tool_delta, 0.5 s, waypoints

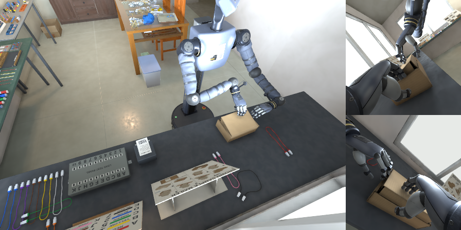R 511 901 721, 9 97 -22, 38 -24 -89, 55, tips 15 12 125, 21 81 125, 4 82 125, -12 79 121, -28 79 109. L 623 937 718, -60 75 -28, 69 66 30, 34, tips 15 -20 125, 20 -68 124, 4 -70 126, -12 -75 122, -28 -77 109. Base. Camera 1012, 2 80 60, 100 -2 0

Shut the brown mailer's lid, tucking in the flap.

R501479515511500500518t500492500i500510500m500512500r500512500l501510500 L500490469496502499503t500500500i501495501m500497500l500500500 B500500501
